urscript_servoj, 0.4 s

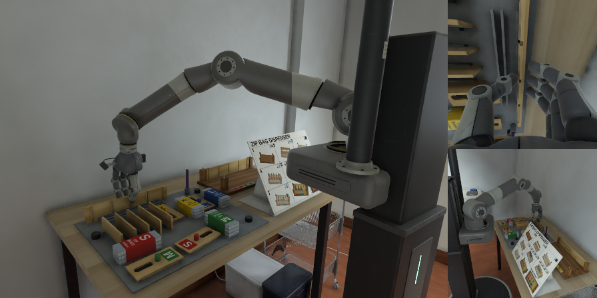R joints -37 67 13 57 -36 62 26, 617 498 70, 11 2 -99, 98 17 11, 18, tips 0 -22 176, 30 19 178, 0 20 178, -30 19 178. Torso joints 763. Base. Camera -404 749 493, 81 -54 -24, -55 -84 2
servoj([-0.6439, 1.1717, 0.2258, 0.9874, -0.6250, 1.0805, 0.4515])
rq_move(225)
set_thumb([0.000, -0.022, 0.176])
set_index([0.030, 0.019, 0.178])
set_middle([0.000, 0.020, 0.178])
set_ring([-0.030, 0.019, 0.178])
set_torso([0.763])
set_base([0.000, 0.000, 0.0000])

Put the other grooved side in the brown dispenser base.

rq_move(244)
set_thumb([0.000, -0.017, 0.176])
set_index([0.030, 0.014, 0.178])
set_middle([0.000, 0.015, 0.178])
set_ring([-0.030, 0.014, 0.178])
set_base([0.000, 0.000, 0.0001])
